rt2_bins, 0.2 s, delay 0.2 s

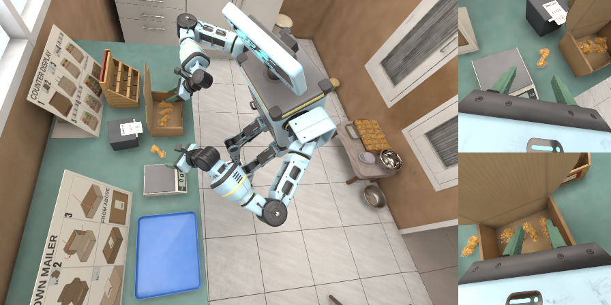R 491 -227 119, 64 -31 -70, -43 -90 1, 45. L 572 97 121, 45 -55 -71, -77 -64 0, 72. Base. Camera 674 515 987, -34 -37 -87, -90 40 18

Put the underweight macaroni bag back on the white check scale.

0 128 128 128 128 128 128 150 136 103 116 127 128 121 87 128 128 128
